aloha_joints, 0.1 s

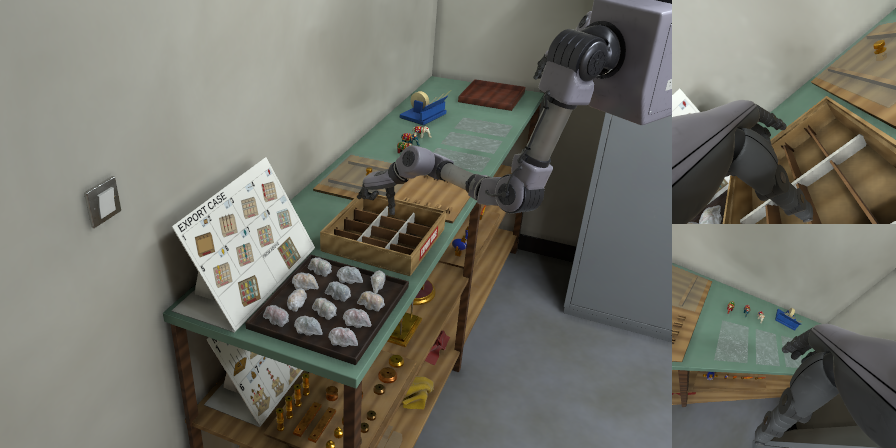R joints -47 140 122 8 -28 133, 508 -299 345, 0 0 -100, 100 0 0, 96, tips 15 -12 123, 26 105 124, 5 106 125, -16 106 122, -40 102 103. L joints 1 12 86 -13 -48 36, 510 410 101, 13 7 -99, -89 -44 -14, 71, tips 15 12 123, 26 -103 125, 5 -44 75, -11 -40 66, -27 -38 59. Torso joints 670. Base. Camera -892 1474 1081, 72 -47 -51, -55 -83 0
[0.024, 0.214, 1.499, -0.218, -0.837, 0.621, 0.74, 0.015, 0.012, 0.123, 0.026, -0.103, 0.125, 0.005, -0.044, 0.075, -0.011, -0.040, 0.066, -0.027, -0.038, 0.059, -0.827, 2.444, 2.123, 0.136, -0.481, 2.326, 1.00, 0.015, -0.012, 0.123, 0.026, 0.105, 0.124, 0.005, 0.106, 0.125, -0.016, 0.106, 0.122, -0.040, 0.102, 0.103, 0.670, 0.000, 0.000, 0.000]

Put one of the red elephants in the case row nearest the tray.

[0.029, 0.235, 1.459, -0.344, -0.917, 0.883, 0.72, 0.015, 0.009, 0.123, 0.026, -0.103, 0.125, 0.005, -0.044, 0.075, -0.012, -0.040, 0.065, -0.027, -0.038, 0.059, -0.827, 2.444, 2.122, 0.136, -0.480, 2.326, 1.00, 0.015, -0.012, 0.123, 0.026, 0.105, 0.124, 0.005, 0.106, 0.125, -0.016, 0.106, 0.122, -0.040, 0.102, 0.103, 0.670, 0.000, 0.000, 0.000]
